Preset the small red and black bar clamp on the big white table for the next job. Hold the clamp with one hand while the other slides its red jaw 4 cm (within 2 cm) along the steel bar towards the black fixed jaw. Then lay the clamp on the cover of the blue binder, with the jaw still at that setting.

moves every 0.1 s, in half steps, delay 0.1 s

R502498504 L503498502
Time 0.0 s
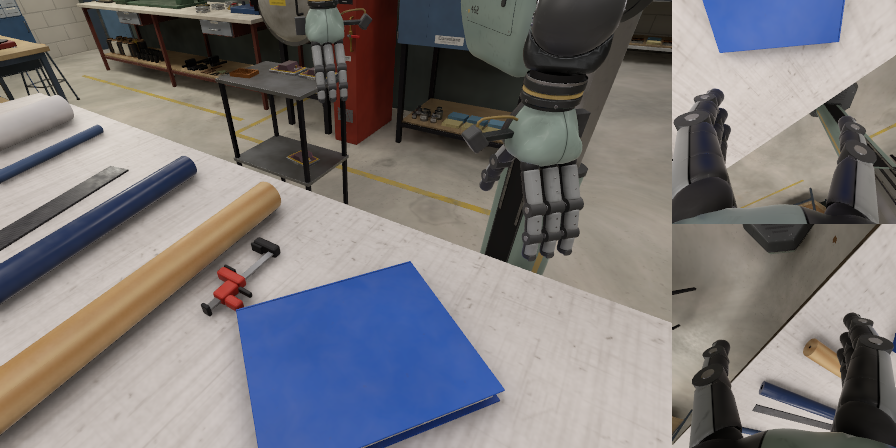C537 R494559462500600500516500401126t500425645i523574647m500574647r477574647e512469533 L558572355500600501483499599126t500576645i523426647m500426647r477426647e627469350

L501498503
L497498501499498502500
L494498498499492504500
L487498494497488508500e505520489
L480500491498482511500e506530485
L475500487498478513500e504536483
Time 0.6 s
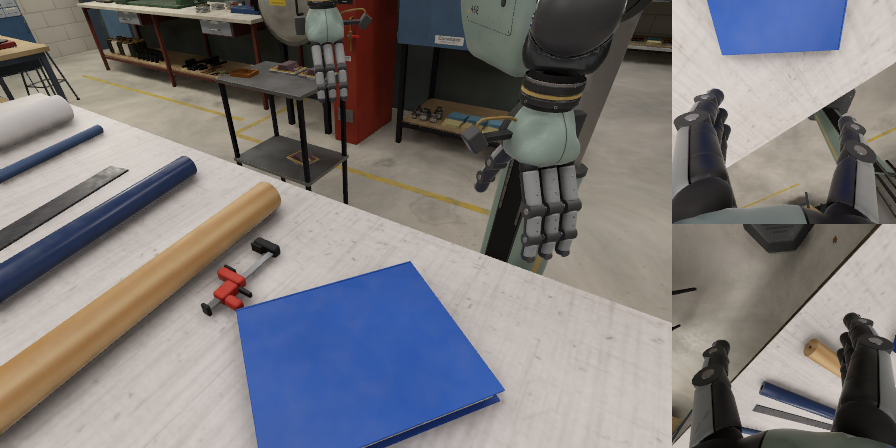C537 R494559462500600500516500401126t500425645i523574647m500574647r477574647e512468533 L556572354497600500478500598126t500576645i523426647m500426647r477426647e628471349

L469498486497474515500e503540482
L463498484499470516500e502546480
L454496483499466519500e499554477
L448494481500462522500e497560476
L442494482500458524500e489562478
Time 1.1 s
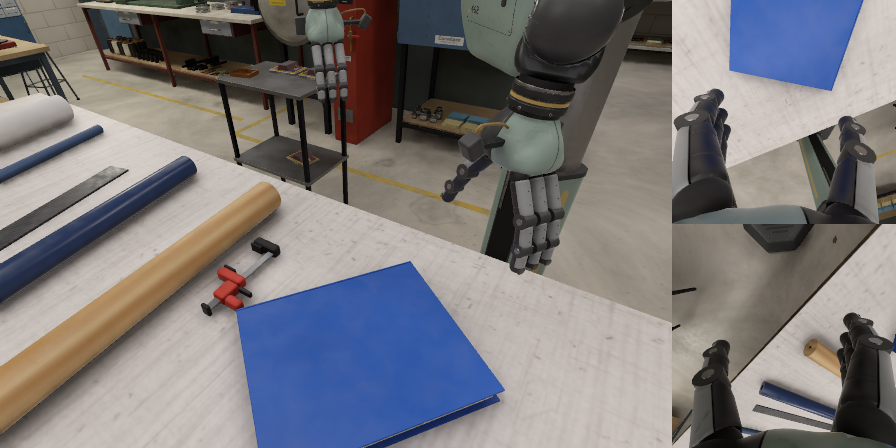C537 R494559462500600500516500401126t500425645i523574647m500574647r477574647e512469533 L546572349484599496454496589126t500576645i523426647m500426647r477426647e629482344

L435490482502456526500e484564477
L428486484503454527500e475572476
L421480487505452528500e463574477
L418476492508452530500e455570481
L412474500513454531500e445566484
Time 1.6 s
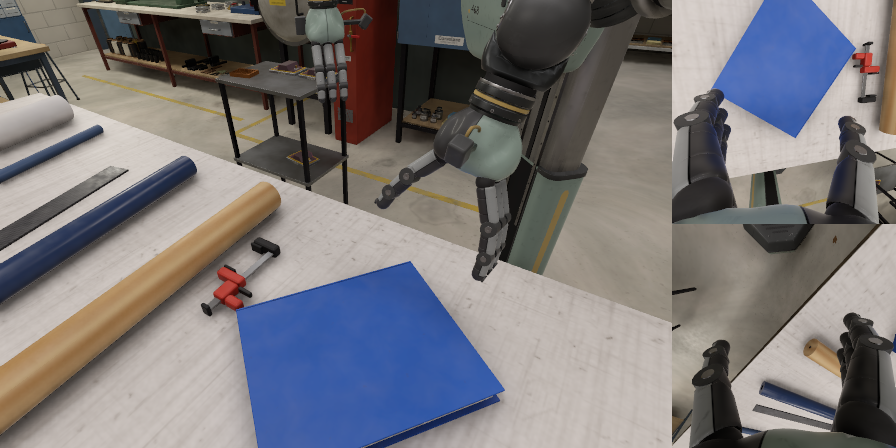C537 R494559462500600500516500401126t500425645i523574647m500574647r477574647e512469533 L526569343464593488424478561126t500576645i523426647m500426647r477426647e624500338

L410482521521458526500e431562487
L411506555536464515500e416560491
Re499498497 L418538601553474500500e405550497
L433560639565486487500e402540505
L445558657566494478500e400530511
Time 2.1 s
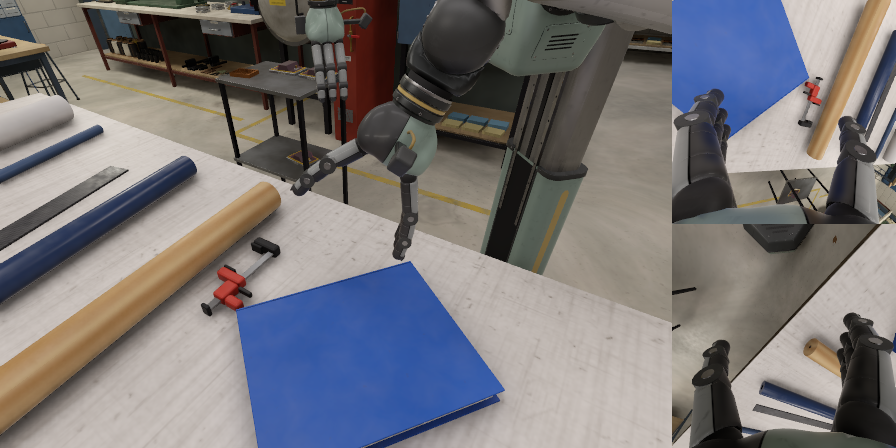C537 R494559462500600500516500401126t500425645i523574647m500574647r477574647e512468533 L502570355454589499413455520126t500576645i523426647m500426647r477426647e604516335

L460548660562498470500e400520518
L472534653553498466500e398508524
L481524644546498461500e396494531
L485514631538498458500e401484538
L491506615531498458500e407474543
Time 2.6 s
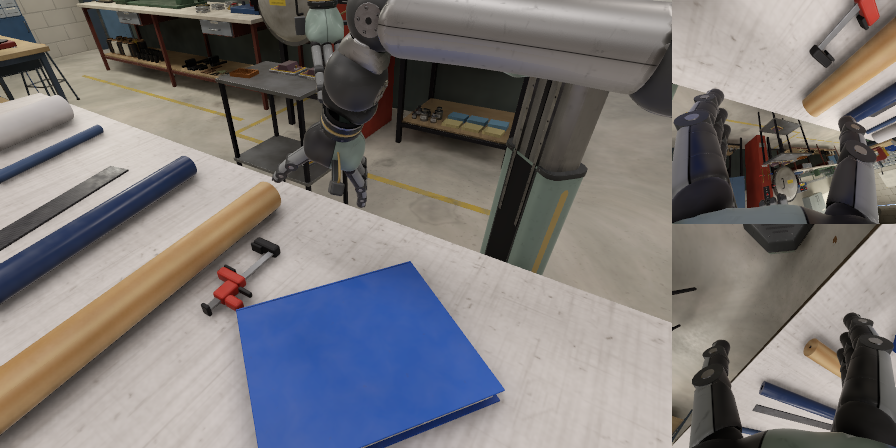C537 R494559462500600500516501401126t500425645i523574647m500574647r477574647e512468533 L491582397479587545402479496126t500576645i523426647m500426647r477426647e577520341

L495502596521496459500e411466545
L492500572510492458500e413460552
L484500545496484461500e420452556
L470502516483476464500e425450560
L460502492472470471500e432444563
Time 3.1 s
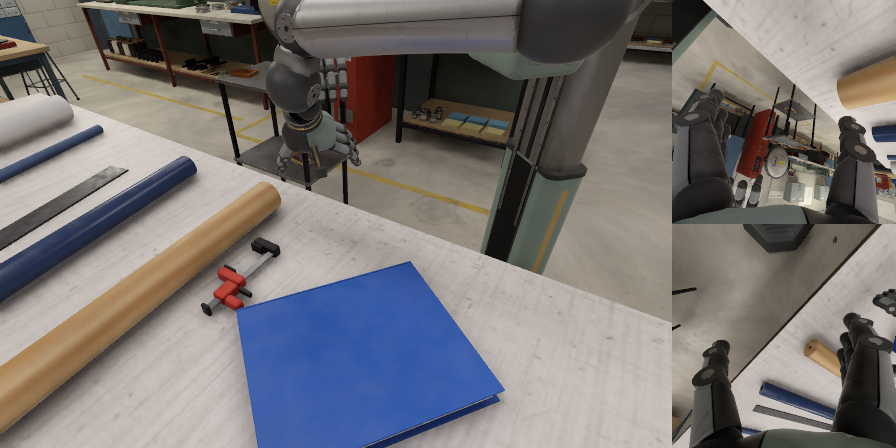C537 R494559462500600501516501401126t500425645i523574647m500574647r477574647e512469533 L488584420508581558403519487126t500576645i523426647m500426647r477426647e553510353

L455502474463464477500e441440568
L451490461461462483500e452440566
L452478457461464490500e460444565
L453468455463464494500e466448564
L456462455467466499500e471456560
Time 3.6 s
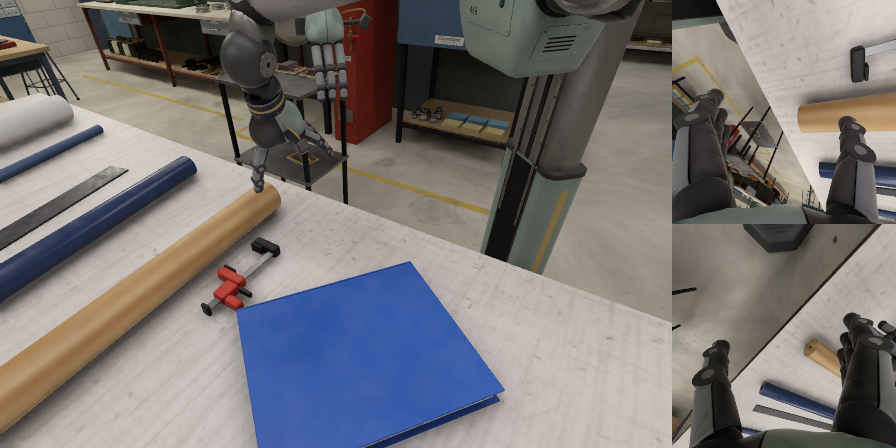C537 R494559462500600500516501401126t500425645i523574647m500574647r477574647e512468532 L475582412511594533418528449126t500576645i523426647m500426647r477426647e540494370

L461458458469468503500e477460555
L464456461471472504500e481464552
L469456467477476506500e484468547
L475460473481480506500e487476540
L480466479485482504500e488486535
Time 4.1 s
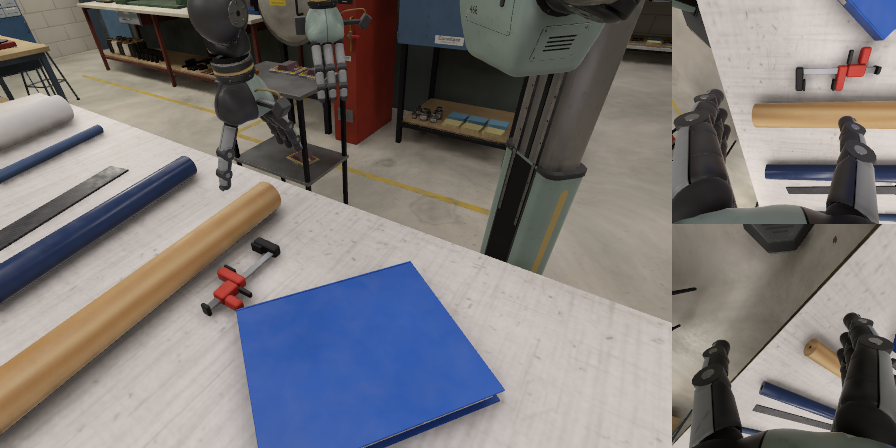C537 R494559462500600500516500401126t500425645i523574647m500574647r477574647e512468532 L464572399504600509437509423126t500576645i523426647m500426647r477426647e535482382

L487472486488488504500e490488529
L494482491493492503500e494492520
L499490497496496502500e495500511
Le494506508
hold
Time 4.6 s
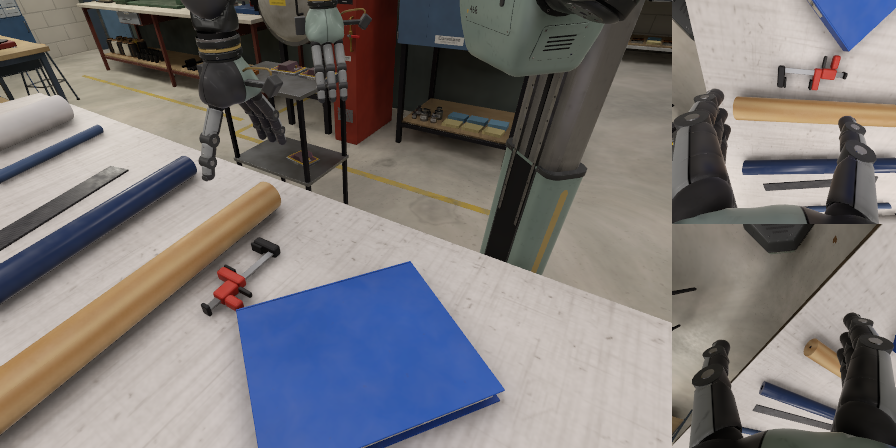C537 R494559462500600500516500401126t500425645i523574647m500574647r477574647e512468532 L460566395500600500445500416126t500576645i523426647m500426647r477426647e535478387

hold
hold
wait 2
L507498505
hold
hold
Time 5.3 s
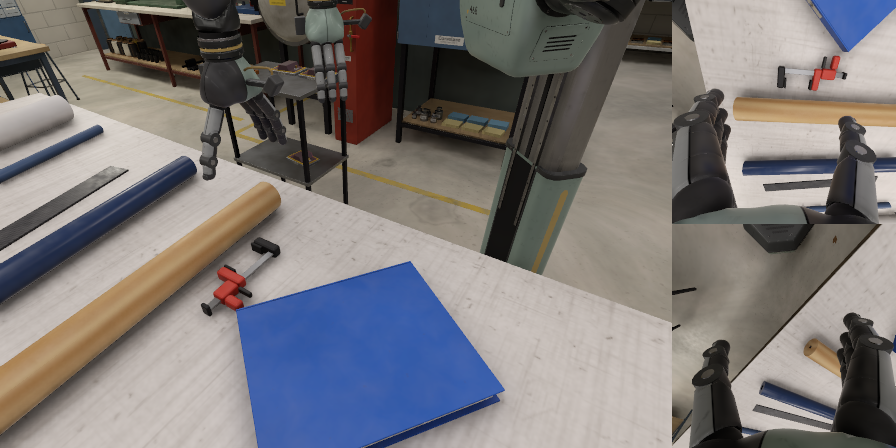C537 R494559462500600500516500401126t500425645i523574647m500574647r477574647e512468532 L460566395500600500445500416126t500576645i523426647m500426647r477426647e535478387

hold
L502510504t500497500i500503500m500503500r500503500
L502526504499500502500t500493500i500507500m500507500r500507500
L503540502t500491500i500509500m500509500r500509500
L505548503496500502500t500490500i500510500m500510500r500510500
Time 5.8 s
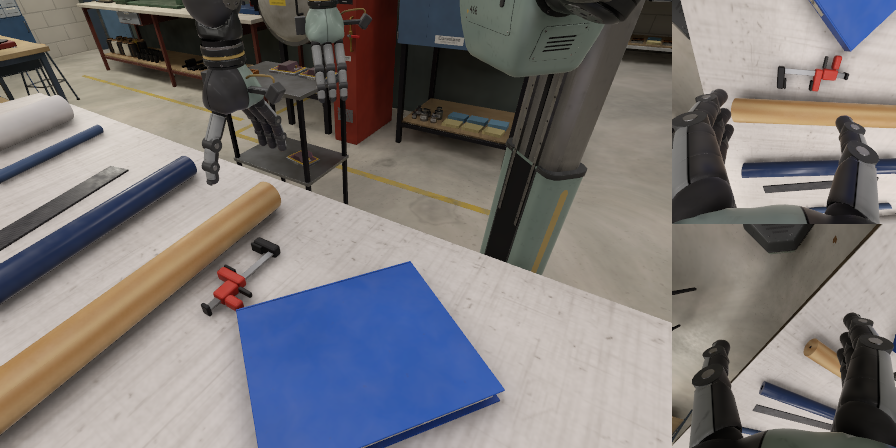C537 R494559462500600500516500401126t500425645i523574647m500574647r477574647e512468532 L460570396499600499445499416122t500571645i523431647m500431647r477431647e535479386

L504550505t500490500i500510500m500510500r500510500
L504552505496500502500t500492500i500511500m500511500r500511500
L502550504t500494500i500511500m500511500r500511500e489540495
L502552504498500503500t500494500i500511500m500511500r500511500e489540495
L503552502495500504500t500493500i500511500m500511500r500511500e488536499
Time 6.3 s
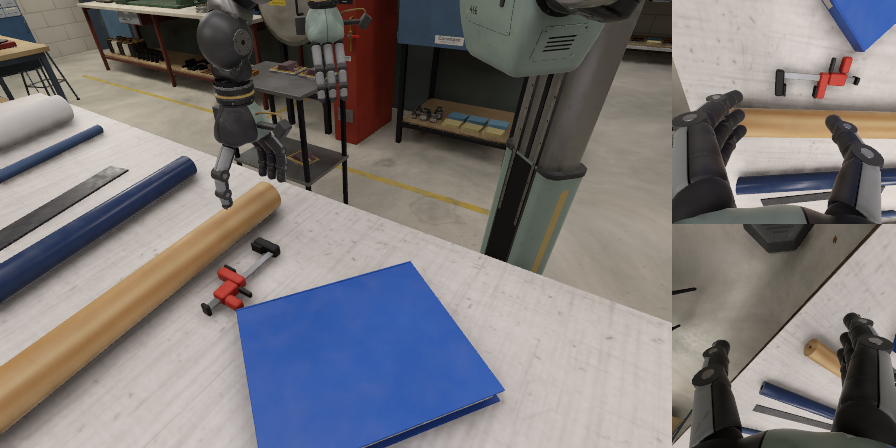C537 R494559462500600500516500401126t500425645i523574647m500574647r477574647e512468532 L460584396498600497445496416094t500559646i523448647m500448647r477448647e533487384

L502550504t500492499i500511500m500511500r500511500
L501548506498502503500t500492499i500511500m500511500r500511500
L502550504495502504500t500491500i500505500m500505500r500505500e490544500
L505546503t500490500i500505500m500505500r500505500e492542502
L505540503t500490500e491534506
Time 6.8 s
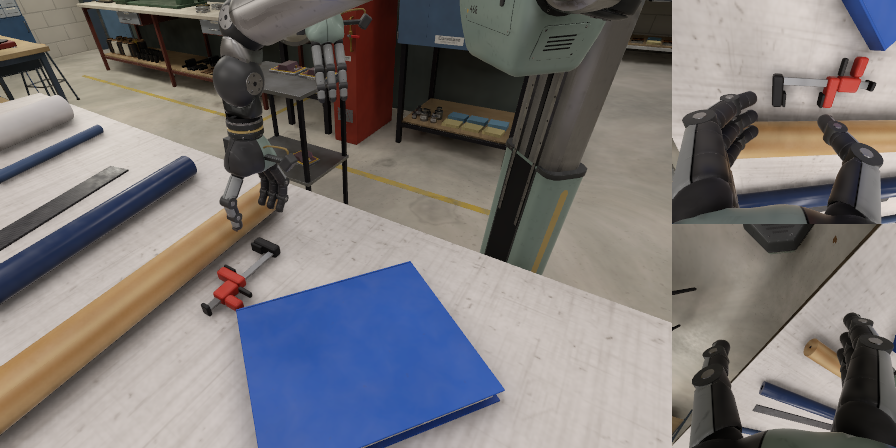C537 R494559462500600500516500401126t500425645i523574647m500574647r477574647e512468532 L460599397495600493445491417070t500548645i523461647m500461647r477461647e531496382

L502530504499500502500t500490500
L502522504498500503500t500494499i500506499m500506499r500506499
L502512504t500500499i500501500m500501500r500501500
Lt500498500
hold
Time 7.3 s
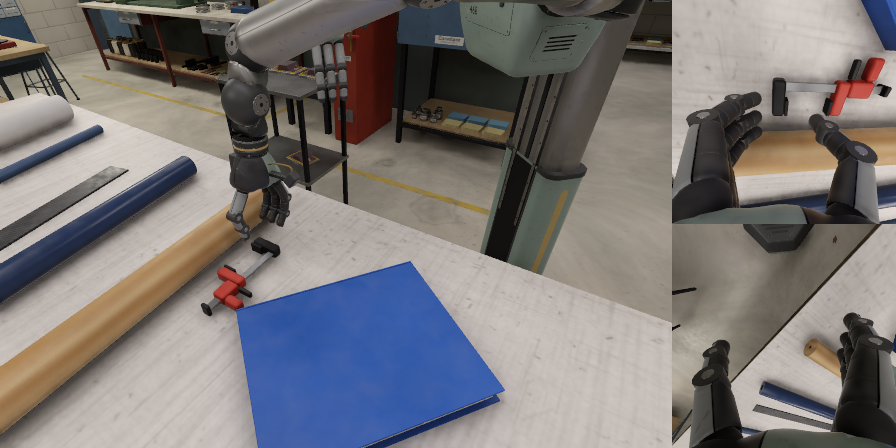C537 R494559462500600500516500401126t500425645i523574647m500574647r477574647e512468532 L460606397494599492445490417056t500539645i523465647m500465647r477465647e530502382

hold
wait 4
L502516501t500498500i500502500m500502500r500502500
L502536501t500495500i500505500m500505500r500505500
L503548502498500499500t500495500i500505500m500505500r500505500
L502548504t500495500i500505500m500505500r500505500
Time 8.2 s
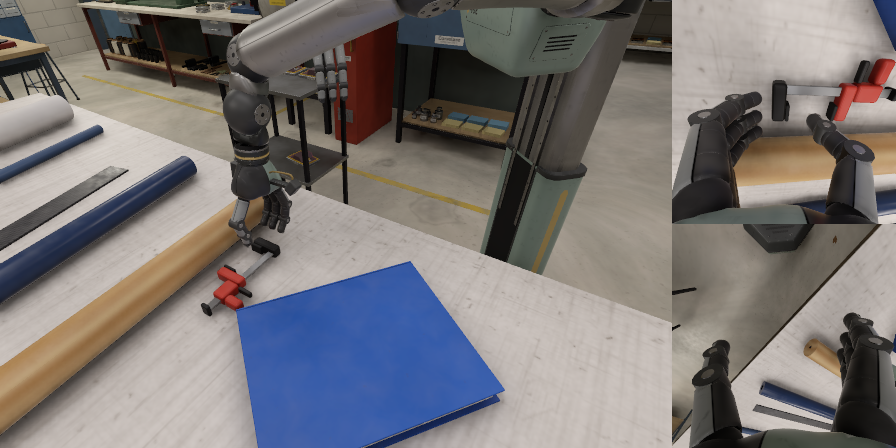C537 R494559462500600500516500401126t500425645i523574647m500574647r477574647e512468532 L460611397494599492445490417050t500535645i523468647m500468647r477468647e529504383

L501540503t500495500i500506500m500506500r500506500e490544510
L502530501t500495500i500506500m500506500r500506500
L504516501t500495500i500506500m500506500r500506500
Lt500495500i500506500m500506500r500506500
Lt500494500i500506500m500505500r500505500
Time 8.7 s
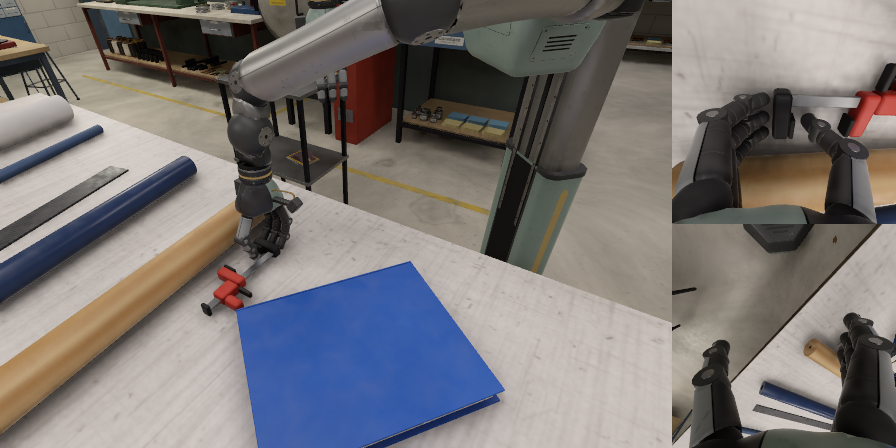C537 R494559462500600500516500401126t500425645i523574647m500574647r477574647e512468532 L460619397495599491445490417035t500528645i523476647m500476647r477476647e528512385

Lt500494500i500506500m500506500r500505500
Lt500495500i500506500m500506500r500505500
Lt500494500i500506500m500505500r500505500
Lt500499500i500501500m500501500r500505500
Ri500505498r500505498 Lt500497499i500502499m500502499r500501499
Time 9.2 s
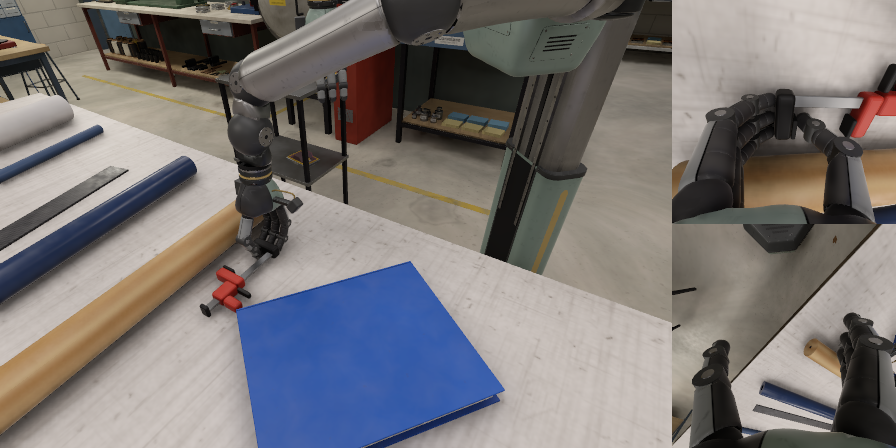C537 R494559463500600500516500401126t500425645i523574647m500574647r477574647e512468532 L460619397495599491445490417024t500523646i523482647m500482647r477482647e528512385

Ri500514493r500514493 Lt500495498r500501499
Ri500523487r500523487
hold
Ri500513491r500513491
Ri500509493r500509493
hold
